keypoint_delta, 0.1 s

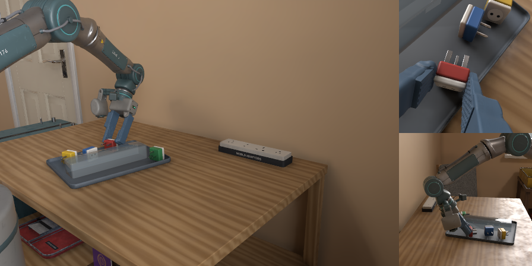R -309 336 1083, -26 81 -53, -90 0 44, 37. Base. Camera 1152, -1 28 96, 100 2 0

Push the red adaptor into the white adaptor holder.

R500494499492500505509500497 B500500500
